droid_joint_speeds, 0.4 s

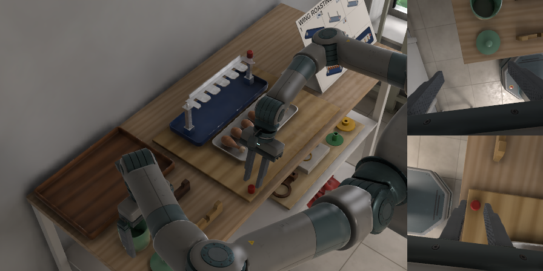R joints 79 13 -94 111 -104 73 8, 472 102 65, -1 26 -97, 100 1 0, 35. L joints -24 110 21 110 106 -80 26, 479 523 242, 0 0 -100, 0 -100 0, 128. Torso joints 755. Base. Camera -166 1007 1415, 47 -51 -72, -75 -66 -3

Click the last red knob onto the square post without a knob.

[-0.02, -0.01, -0.02, -0.02, -0.02, -0.01, -0.01, 0.73, 0.00, 0.00, 0.00, 0.00, 0.00, 0.00, 0.00, 0.00, 0.000, 0.000, 0.000, 0.000]
